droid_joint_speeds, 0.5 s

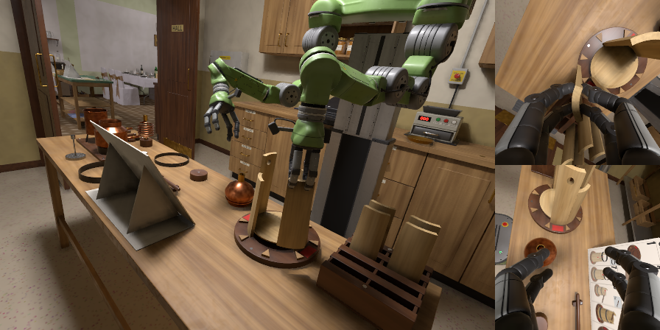R joints 26 -14 71 52 84 -127 24, 543 -250 273, 32 53 -78, 93 0 38, 83, tips 18 -50 147, 18 50 147, -18 50 147, -18 -50 147. L joints -9 23 59 16 38 -119 86, 633 125 248, 4 4 -100, -80 -60 -6, 4, tips 18 10 145, 18 -10 145, -18 -11 145, -18 9 145. Torso joints 783. Base. Camera 1134 391 484, -71 -61 -35, -68 72 11

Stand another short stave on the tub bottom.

[0.00, 0.01, 0.00, -0.01, -0.01, 0.00, 0.00, 0.34, 0.000, 0.000, 0.000, 0.000, 0.000, 0.000, 0.000, 0.000, 0.000, 0.000, 0.000, 0.000, -0.13, -0.15, 0.04, 0.03, -0.08, 0.11, 0.18, 1.00, 0.000, 0.000, 0.000, 0.000, 0.000, 0.000, 0.000, 0.000, 0.000, 0.000, 0.000, 0.000, 0.000, 0.000, 0.000, 0.000]
